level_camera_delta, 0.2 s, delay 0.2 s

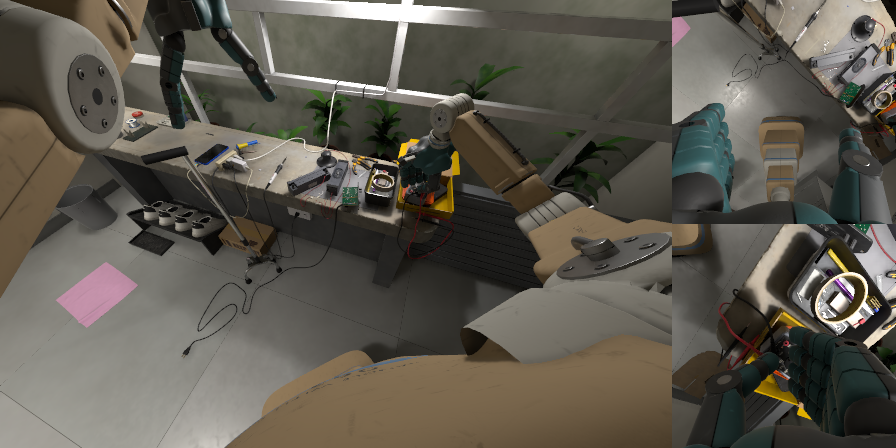R 288 513 600, 3 98 19, -33 -17 93, 13, tips 0 -21 181, 43 18 184, 14 18 184, -14 18 184, -43 18 184. L -239 199 502, 0 100 1, 91 0 42, 156, tips 0 97 180, 43 -93 183, 14 -93 183, -14 -93 183, -43 -93 183. Camera 634, 0 78 63, 100 0 0

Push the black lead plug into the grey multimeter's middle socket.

R500504500500499500501t500500500i500500500m500500500r500500500l500500500 L500500499500500500500
